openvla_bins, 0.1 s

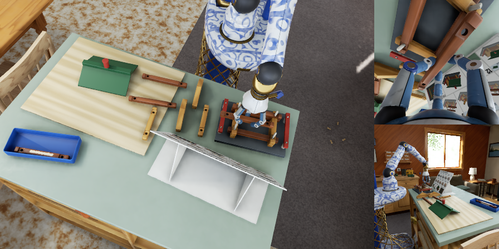R 223 -25 1076, -8 51 85, -21 83 -52, 31, tips 0 -10 147, 22 20 147, -23 19 147. Base. Camera 1022, 7 -50 -86

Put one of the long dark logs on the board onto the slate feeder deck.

139 134 128 128 128 128 29 128 128 128 128 128 128 128 128 128 128 128 128
